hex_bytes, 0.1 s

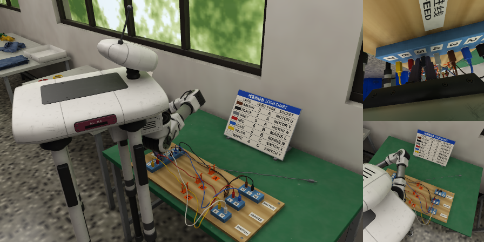R -167 1018 1461, 48 72 -51, 73 0 68, 12. Base. Camera 1080, -2 48 88, 100 5 0

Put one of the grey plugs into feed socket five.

800800800800800800C22800800800
